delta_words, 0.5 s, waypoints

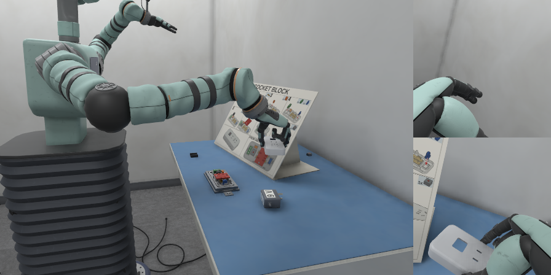R 178 225 722, 6 94 34, 99 -1 -15, 29, tips 13 11 105, 13 67 105, 6 38 53. L -160 -126 1420, 90 42 -14, -12 -7 -99, 81, tips 13 10 103, 18 -89 104, 3 -89 105. Base. Camera 373, 0 28 96, 100 1 0

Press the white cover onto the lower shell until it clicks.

R left 116 down 64 away 64 ccw 17 close 15t501522496i502479495m500500500 L right 1 tipaway 0 B500500500
